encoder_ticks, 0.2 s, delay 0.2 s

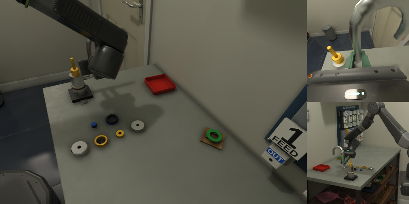R joints 28 57 69 59 81 -126, 594 -110 121, 25 83 -50, 96 -29 -1, 19. Torso joints 452. Base. Camera 300 -671 481, 58 48 -66, 68 -73 7
2370,2692,2839,2722,2972,610,19,452,0,0,2048

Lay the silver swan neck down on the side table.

2369,2657,2841,2719,2987,635,0,452,0,0,2048
